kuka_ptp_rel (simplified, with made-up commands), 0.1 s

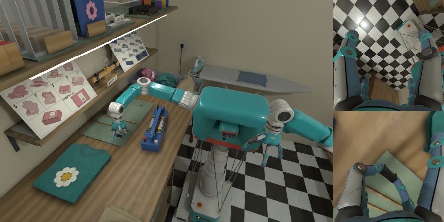R joints -39 92 38 96 -85 87 -90, 281 -641 908, 0 -1 -100, -7 -100 1, 27, tips 0 -20 122, 89 0 114, 0 21 122, -79 0 121. L joints 107 47 -53 94 -66 115 -11, 398 131 1164, 1 0 -100, 0 -100 0, 126, tips 0 73 123, 73 0 123, 0 -73 123, -73 0 123. Torso joints 382. Base. Camera 1075 -102 1773, -78 -23 -58, -31 95 4

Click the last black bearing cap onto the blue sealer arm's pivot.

R: PTP_REL {A1 0.25, A2 -0.05, A3 2.79, A4 3.32, A5 0.74, A6 2.66, A7 3.60}
R: GRIP(12.8)
R: SET_index({index_x -1.5, index_y 0.0, index_z 1.1})
